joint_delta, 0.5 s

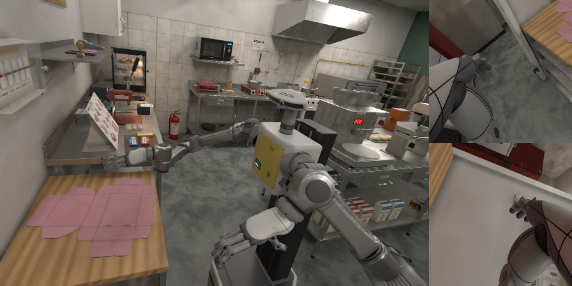R joints 51 40 -53 94 -21 -45 12, 826 -155 241, 89 -42 -20, 46 85 25, 104, tips 6 -39 115, 25 143 112, 7 143 112, -11 143 108. L joints 3 79 34 131 82 -95 35, 462 492 315, 0 0 -100, -100 0 0, 104, tips 6 39 115, 25 -142 112, 7 -143 112, -12 -143 108. Torso joints 648. Base. Camera 731 831 785, -33 -85 -40, -94 31 13

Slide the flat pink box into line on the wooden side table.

R454487660469831251679500t500500500m500500501 L500500500500500500499500t500500500i500500500m500500501r500500500 B500500500
